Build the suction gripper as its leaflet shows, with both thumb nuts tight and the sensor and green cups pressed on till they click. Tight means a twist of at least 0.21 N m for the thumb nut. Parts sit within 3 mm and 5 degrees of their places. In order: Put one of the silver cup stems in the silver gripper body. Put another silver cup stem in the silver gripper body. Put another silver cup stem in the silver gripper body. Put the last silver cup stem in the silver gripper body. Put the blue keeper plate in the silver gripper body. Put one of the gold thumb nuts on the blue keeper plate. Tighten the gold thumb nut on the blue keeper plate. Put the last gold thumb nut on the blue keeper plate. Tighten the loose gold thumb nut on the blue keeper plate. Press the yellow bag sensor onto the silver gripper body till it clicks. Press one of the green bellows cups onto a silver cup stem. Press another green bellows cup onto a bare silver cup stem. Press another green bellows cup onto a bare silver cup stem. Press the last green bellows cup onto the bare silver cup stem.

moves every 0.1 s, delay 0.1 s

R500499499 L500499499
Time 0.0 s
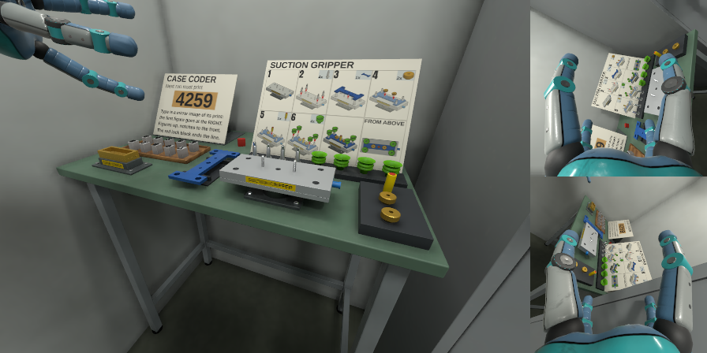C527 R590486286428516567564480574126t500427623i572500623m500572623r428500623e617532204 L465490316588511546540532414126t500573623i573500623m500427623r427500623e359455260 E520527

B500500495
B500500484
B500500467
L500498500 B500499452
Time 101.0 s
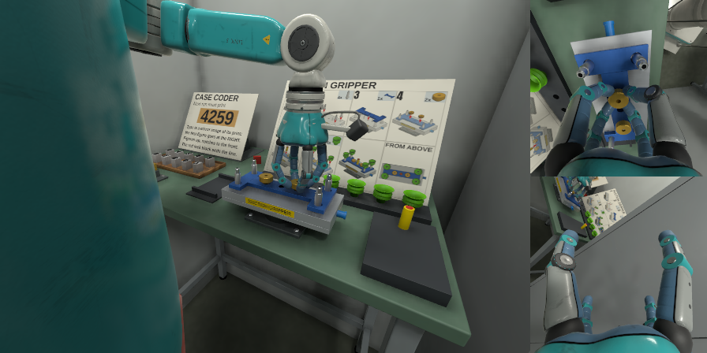C523 R608487217486516598596480517126t500427623i572500623m500572623r428500623e578534136 L516541338500600500493500400021t500517623i517500623m500483622r483500623e448475358 E559523

L501497499499554500500i480498490r519498490
L501497499500554500500i480498489m499517491r519498489
L500497499500555499500i480498489m499517491r519498489
L500497499499555499500t500490495i485498492m499513493r515498492e501496500
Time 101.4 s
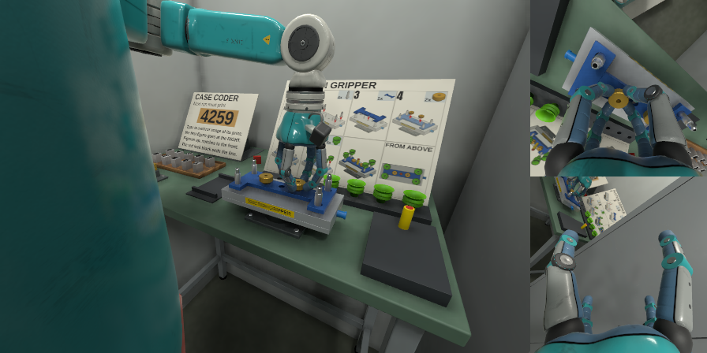C523 R608487217486516598596480517126t500427623i572500623m500572623r428500623e578534136 L516541338500600500423500436021t500517623i517500623m500483622r483500623e448475358 E559523

L500497499499555500500t500496499i495499498m500505498r505499498
L500497499500550500500t500501500i501500500m500499500r499500500
L500497499500531499500t500502500i502500500m500498500r498500500
L500497499500512500500t500503500i503500500m500497500r497500500
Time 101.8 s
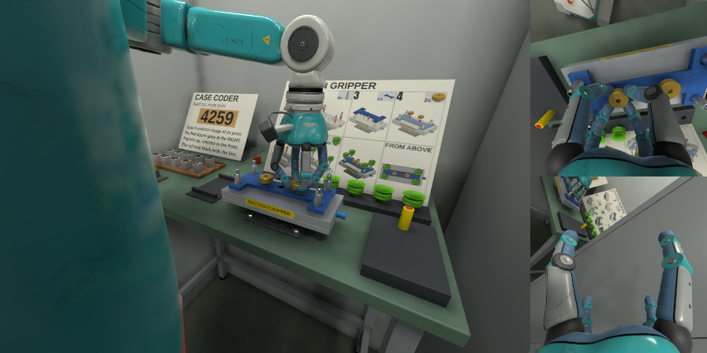C523 R608488217486516598596480517126t500427623i572500623m500572623r428500623e578534136 L517541338500600500400500501023t500518623i519500623m500482623r482500623e448474358 E559523

L499498499500502500500t500503500i504500500m500496500r496500500
Lt500504500i505500500m500495501r494500500
L499499500r496500500
hold
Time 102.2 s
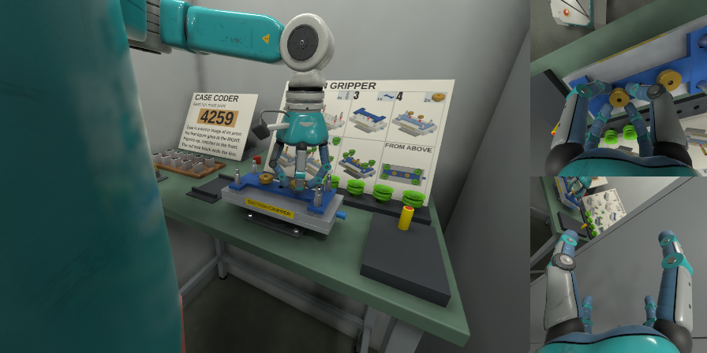C523 R608488217486516598596480517126t500427623i572500623m500572623r428500623e578534136 L517541338500600500401500511032t500523623i523500623m500478623r477500623e448474359 E559523

L499499500500496500500
L499499500500477500500m500499500
L500498500500457500500
L500498499500448501500
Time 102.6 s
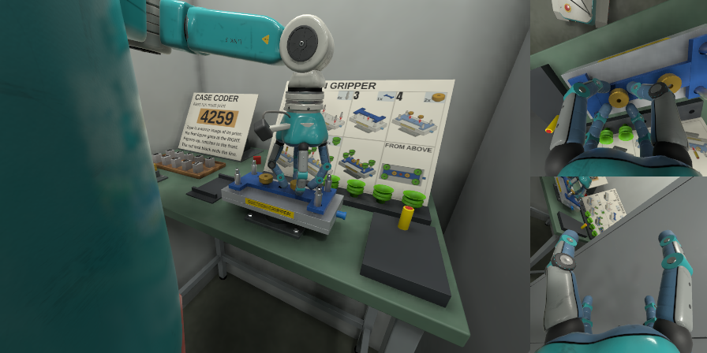C523 R608488217486516598596480517126t500427623i572500623m500572623r428500623e578534136 L517541338500600500401500487035t500524623i525500623m500476623r476500623e448475358 E559523

L500498499501447501500
L499499500501446500500e501499500
L499499500501446500500
L499498500500446500500
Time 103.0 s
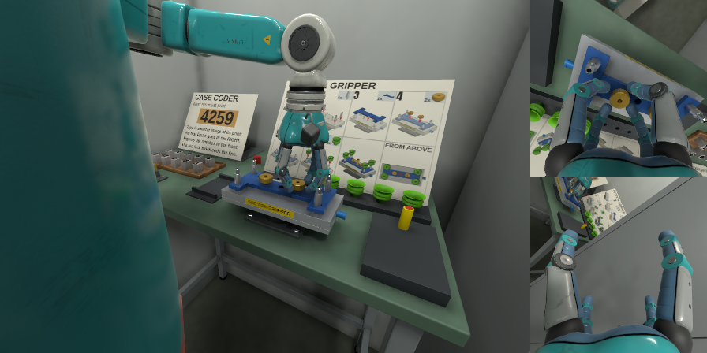C523 R608487217486516598596480517126t500427623i572500623m500572623r428500623e578534136 L517541338500600500441500419036t500524623i525500623m500476623r476500623e448475359 E559523

L500498500500447500500
L499498500501446500500
L499499499501445500500
L499499499500446500500
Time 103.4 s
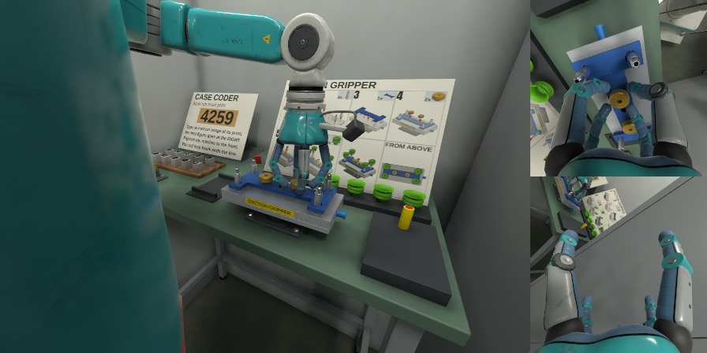C523 R608487217486516598596480517126t500427623i572500623m500572623r428500623e578534136 L517540338500600500518500402036t500524623i525500623m500476623r476500623e448476358 E559523

L500498500500446500500e501499500
L500498500500445500500
L500498500501446500500
L499498500501446501500
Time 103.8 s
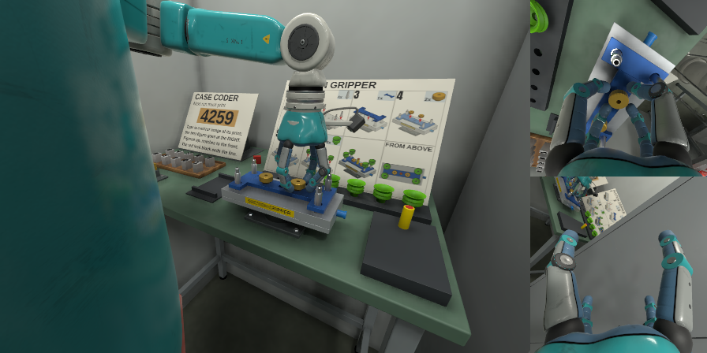C523 R608487217486516598596480517126t500427623i572500623m500572623r428500623e578534136 L517540338500600500585500447036t500524623i525500623m500476623r476500623e448476359 E559523

L499498499500446500500
L499498499500446500500
L499498500501446500500
L500499500501446500500e502498500
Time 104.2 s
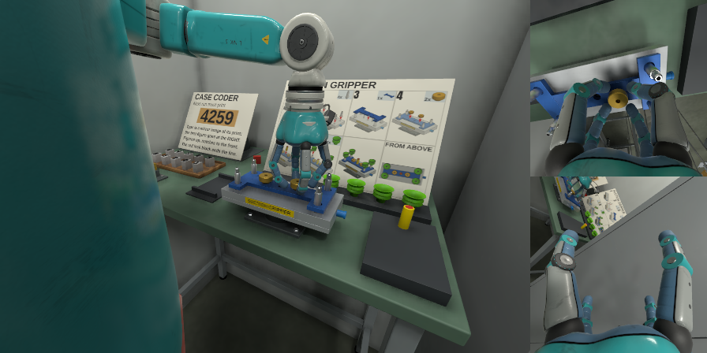C523 R608487217486516598596480517126t500427623i572500623m500572623r428500623e578534136 L517540338500600500597500524036t500524623i525500623m500476623r476500623e447477358 E559523

L500499499500446500500
L500498500500446500500
L499498500500446501500
L499498499500446501500
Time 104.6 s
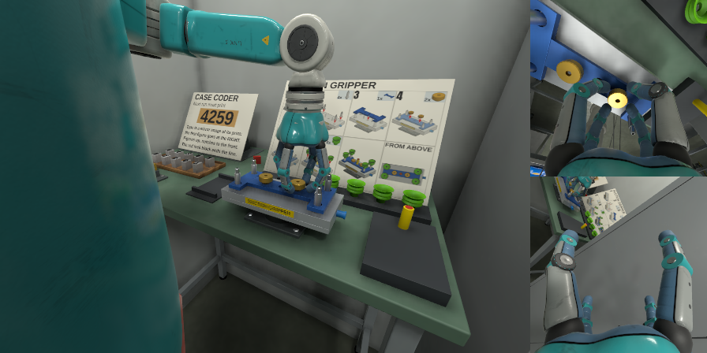C523 R608487217486516598596480517126t500427623i572500623m500572623r428500623e578534136 L517541338500600500548500588036t500524623i525500623m500476623r476500623e448477358 E559523

L500498499501446500500t500495500i495500500m500505500r504500500
L500499500501447500500t500494500i494500500r505500500
L499499500500446500500t500494500m500506500r505500500
L499498500500446500500t500494500i494500500m500506500r505500500
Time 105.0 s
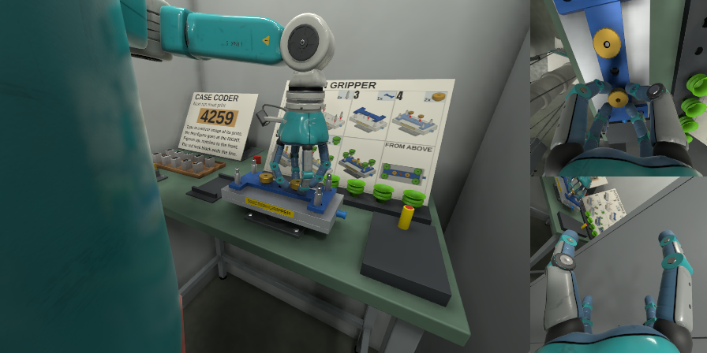C523 R608487217486516598596480517126t500427623i572500623m500572623r428500623e578534136 L517541338500600500479500598029t500521623i522500624m500478624r478500623e448478358 E559523

L499498499500453500500t500499500i499500500m500506500r505500500
L500498499500491500500i499500499m500501499r505500500
L500498499500532500500t500496498i496500498m500504498r502500499
L500499499500550500500t500490496i489500495m500510495r509500495e503497500
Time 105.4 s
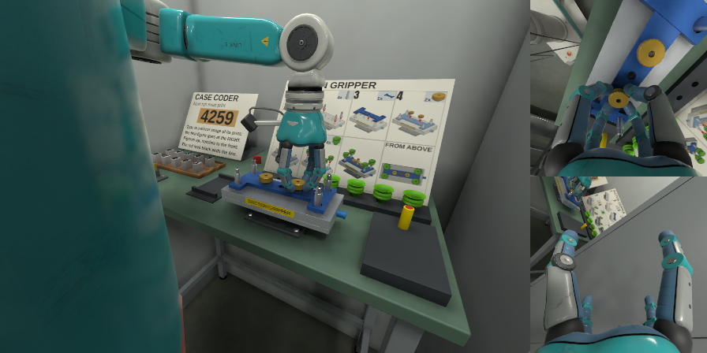C523 R608487217486516598596480517126t500427623i572500623m500572623r428500623e578534136 L517540338500600500438500579024t500519624i520500624m500482624r482500624e447478358 E559523

L500498499500554500500t500485493i482500491m500518491r516500491
L500498500499554500500i481500491m500519491r517500491
L500498500499554500500t500488495i485500494m500515493r513500494
L500497499500554499500
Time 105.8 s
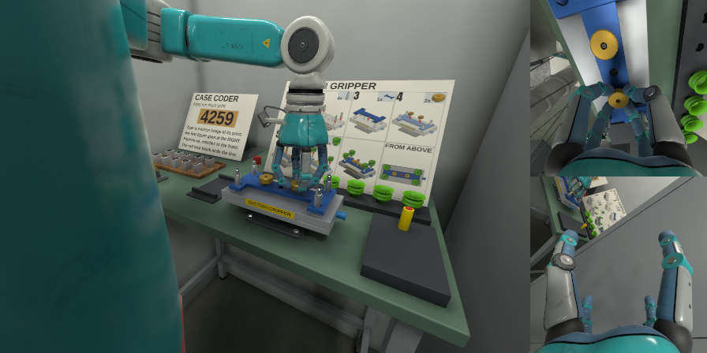C523 R608488217486516598596480517126t500427623i572500623m500572623r428500623e578534136 L517541338500600500514500599021t500517623i518500623m500483623r483500623e448478358 E559523

L500498500500554499500
L500498500499555500500i485500493
L500498500499555500500
L500498500500554499500e501495500
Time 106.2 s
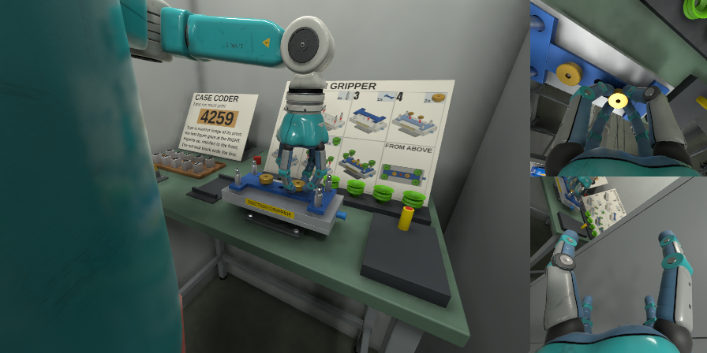C523 R608488217486516598596480517126t500427623i572500623m500572623r428500623e578534136 L517541338500600500582500557021t500517624i518500623m500483623r483500623e448478359 E559523

L500498500500554499500t500488494i484500493m500517492r514500493
L500498500499554500500t500487493i482500491m500519490r516500491
L500498500499554500500t500485492i481500490m500520489r518500490
L500498500500554499500i480500489m500521488r519500489
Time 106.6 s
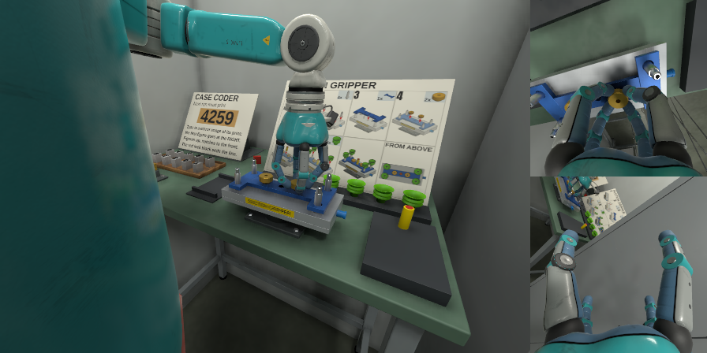C523 R608487217486516598596480517126t500427623i572500623m500572623r428500623e578534136 L517541338499600500598500479021t500517624i517500623m500483623r483500623e448476359 E559523

L500497500500554499500
L500497500499554500500
L500497500499555500500
L500497500499555499500
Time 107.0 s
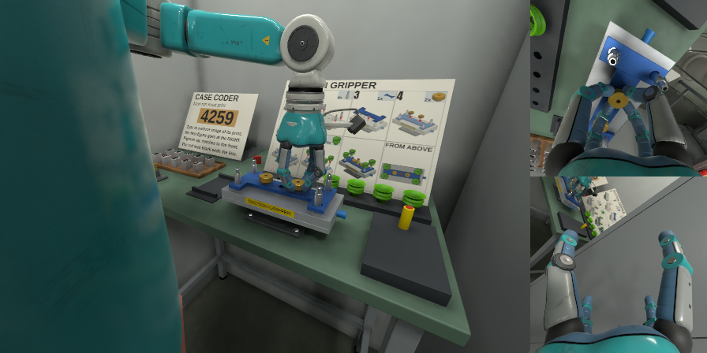C523 R608487217486516598596480517126t500427623i572500623m500572623r428500623e578534136 L516541338500600500552500415021t500517623i517500623m500483623r483500623e448476358 E559523

L500497500500554499500e501495500
L500497500500554499500
L501497500500554500500
L501497500500555500500
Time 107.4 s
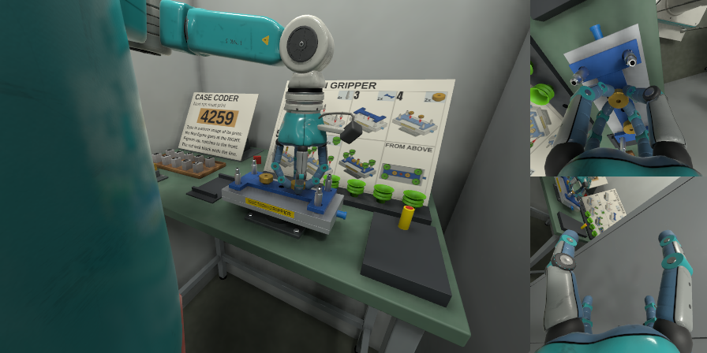C523 R608487217486516598596480517126t500427623i572500623m500572623r428500623e578534136 L516541338500600500483500401021t500517624i517500623m500483623r483500623e448475358 E559523

L500497500499554500500
L500497499499554500500
L500497499500554499500t500488494i485500493m500516492r515500492
L500497499500554499500t500496498i495500498m500506498r505500498
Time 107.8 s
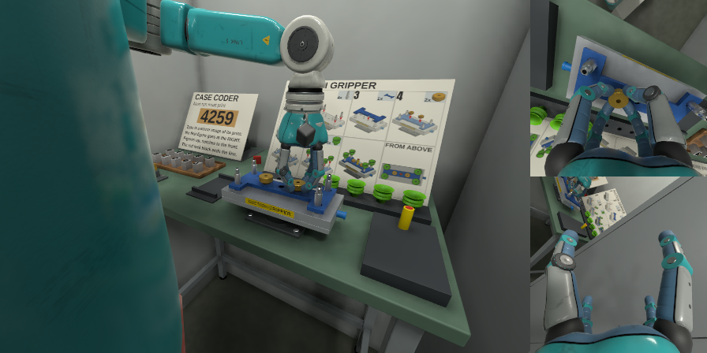C523 R608488217486516598596480517126t500427623i572500623m500572623r428500623e578534136 L516541338500600500417500445021t500517624i517500623m500483623r483500623e448475358 E559523

L500497499500551500500t500501500i501500500m500499500r499500500
L500497499500532500500t500502500i502500500m500498500r498500500
L500498499500511500500t500503500i503500500m500497500r497500500
Lt500503500i504500500m500496500r496500500
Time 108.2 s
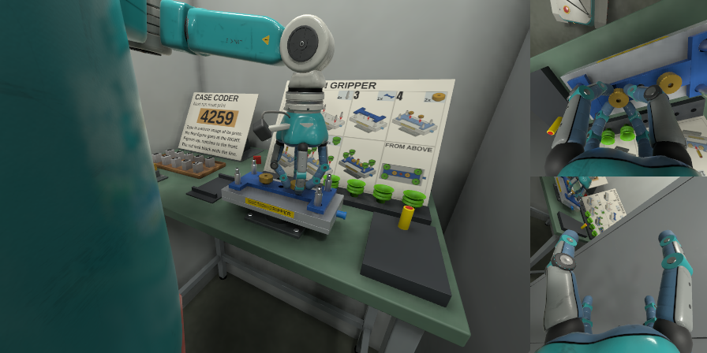C523 R608488217486516598596480517126t500427623i572500623m500572623r428500623e578534136 L517541338500600500401500510026t500520624i520500624m500481624r481500623e448475358 E559523

Lt500506499i505500500m500494500r494500500
L499498500500500500500t500504499r496500500
hold
L499498500500496500500e500497501
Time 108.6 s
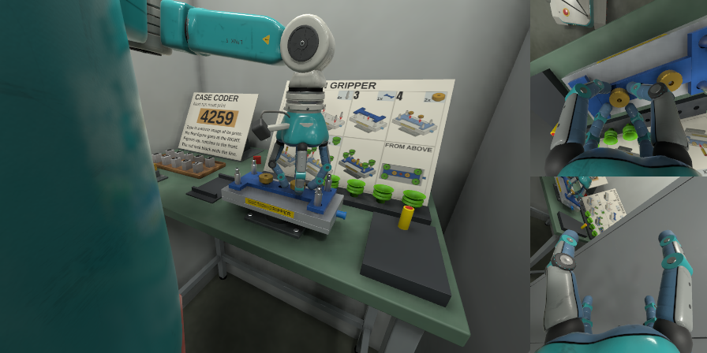C523 R608488217486516598596480517126t500427623i572500623m500572623r428500623e578534136 L517541338500600500401500511036t500525623i524500623m500476624r476500623e448475359 E559523

L499499500500477500500e501498500
L500499500500457500500
L499499499500448500500
L499499499500447501500
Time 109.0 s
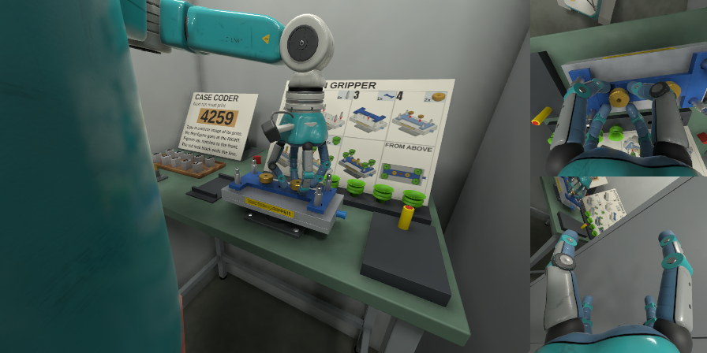C523 R608487217486516598596480517126t500427623i572500623m500572623r428500623e578534136 L517541338500600500405500468037t500525623i525500624m500475624r475500623e448474359 E559523

L500499500500446501500
L500498500501446500500
L499498500501446500500
L499499500501446500500e501498500
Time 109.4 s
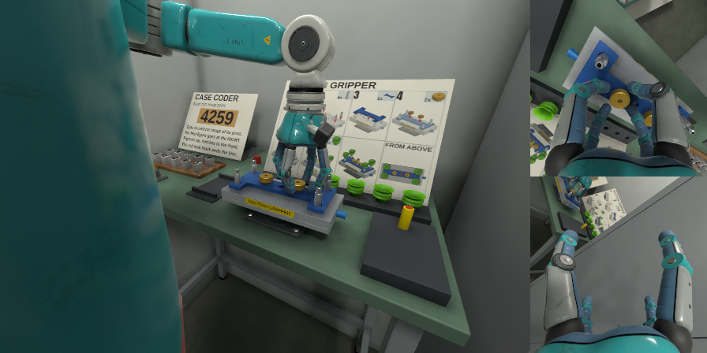C523 R608487217486516598596480517126t500427623i572500623m500572623r428500623e578534136 L517541338500600500458500409037t500525623i525500624m500475624r475500623e448476359 E559523

L499499500500446500500
L499498500500446500500
L499498499500447500500
L500498499501446500500
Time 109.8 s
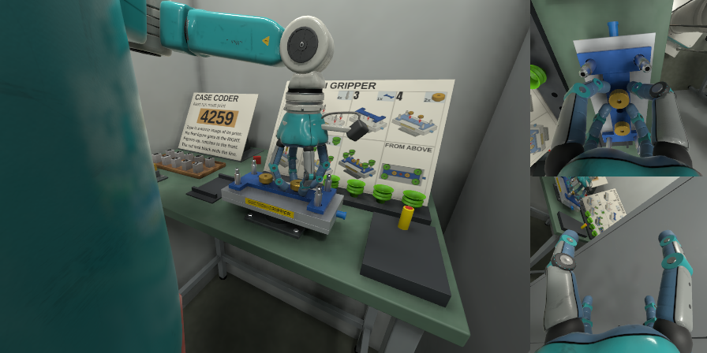C523 R608488217486516598596480517126t500427623i572500623m500572623r428500623e578534136 L517541338500600500538500407037t500525623i525500624m500475624r475500623e448476358 E559523

L500498500501446501500
L500498500500446501500
L499498499500446500500
L499499499501446500500
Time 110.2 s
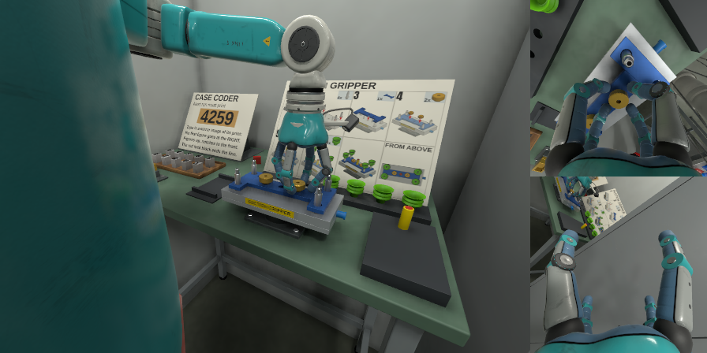C523 R608488217486516598596480517126t500427623i572500623m500572623r428500623e578534136 L517541338500600500589500455037t500525623i525500624m500475624r475500623e448476359 E559523

L499499500501446500500e500499500
L500498500500447500500
L500498500500447500500
L499498500501446500500
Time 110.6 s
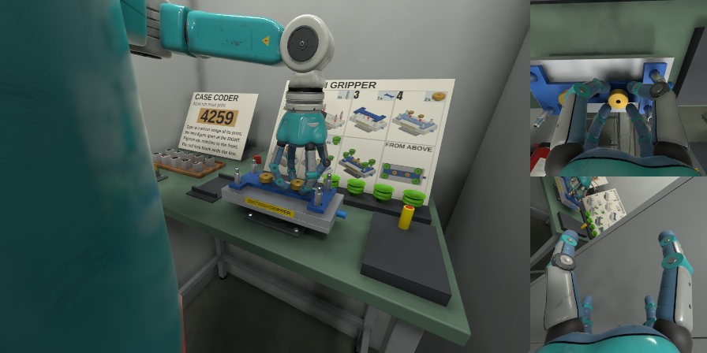C523 R608487217486516598596480517126t500427623i572500623m500572623r428500623e578534136 L517541338500600500590500543037t500525623i525500624m500475624r475500623e448476358 E559523

L499498499501446501500
L500498499500446501500
L500499500500446500500
L499499500501446500500t500496500i495500500m500505500r505500500e500498500
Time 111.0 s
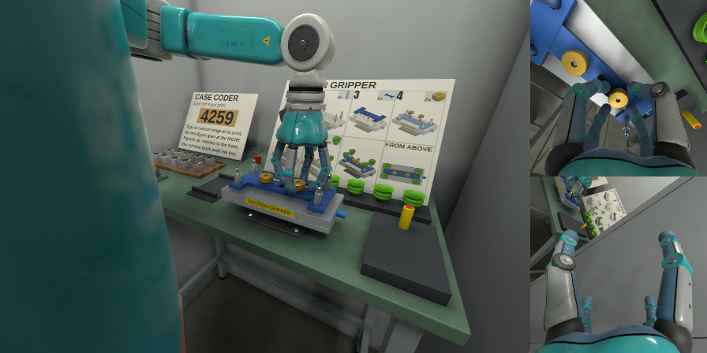C523 R608487217486516598596480517126t500427623i572500623m500572623r428500623e578534136 L517541338500600500540500592037t500525623i525500624m500475624r475500623e448477358 E559523

L499498499501446500500t500495500i494500500m500506500
L500498499500446500500t500495500i494500500m500506500r505500500
L500499500500446500500t500495500i494500500m500506500r506500500
L500498500500454500500t500497500i499500499m500506499r505500500
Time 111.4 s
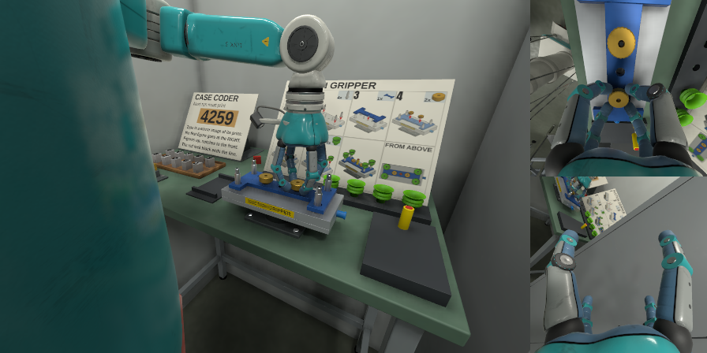C523 R608487217486516598596480517126t500427623i572500623m500572623r428500623e578534136 L517541338500600500451500587027t500520623i520500624m500480624r480500623e447478358 E559523

L500498499500492500500t500501500m500507499r506500500
L499498499500532500500t500497499i494500498m500505498r504500498
L499498500500550500500t500491496i486500495m500510495r510500495
L499498500500553500500t500488495i482500493m500514493r514500492
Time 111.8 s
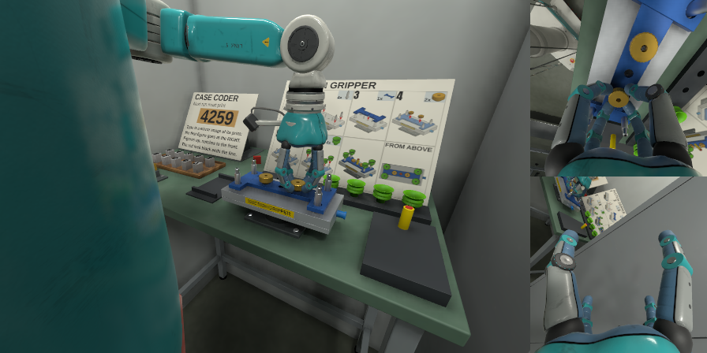C523 R608488217486516598596480517126t500427623i572500623m500572623r428500623e578534136 L517541338500600500456500590023t500519623i519500624m500483624r483500624e447478358 E559523

L499498500500554500500m500515492
L500498500499554500500i484500493r514500493
L500498500499554500500e502496500
L500498500500554499500
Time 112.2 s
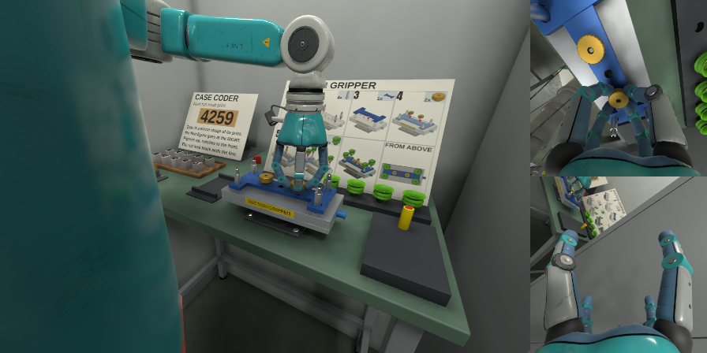C523 R608488217486516598596480517126t500427623i572500623m500572623r428500623e578534136 L517541338499600500535500594021t500518623i518500624m500483623r483500623e448478359 E559523

L500498500500555499500
L500498500500554499500t500489495i482500491m500516492r516500492
L500498500499554499500t500491496i484500493m500514493r514500493
L500498500499554500500t500489494i483500491m500516491r516500491
